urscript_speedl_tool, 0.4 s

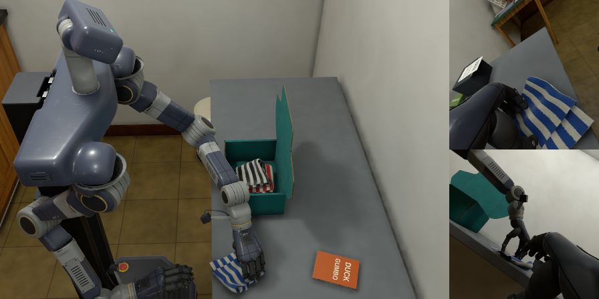R -136 1230 721, 81 53 24, 51 -85 15, 77, tips 14 1 124, 21 93 125, 4 93 125, -13 94 122, -27 92 108. L 50 1226 762, 1 100 -4, -32 4 95, 47, tips 15 -16 124, 21 -77 126, 4 -77 125, -13 -78 122, -28 -80 109. Base. Camera 2044, 0 69 72, 100 0 0

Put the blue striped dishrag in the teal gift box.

speedl(in_tool([0.000, 0.000, 0.000, 0.00, 0.00, 0.00]), a=5) # right
rq_move(51) # right
set_thumb([0.000, 0.000, 0.000]) # right
set_index([0.000, 0.000, 0.000]) # right
set_middle([0.000, 0.000, 0.000]) # right
set_ring([0.000, 0.000, 0.000]) # right
set_little([0.000, 0.000, 0.000]) # right
speedl(in_tool([0.012, 0.016, 0.000, 0.00, 0.02, 0.46]), a=5) # left
rq_move(128) # left
set_thumb([0.000, 0.000, 0.000]) # left
set_index([0.000, -0.002, 0.000]) # left
set_middle([0.000, 0.000, 0.000]) # left
set_ring([0.000, 0.000, 0.000]) # left
set_little([0.000, 0.000, 0.000]) # left
set_base([0.000, 0.000, 0.000])
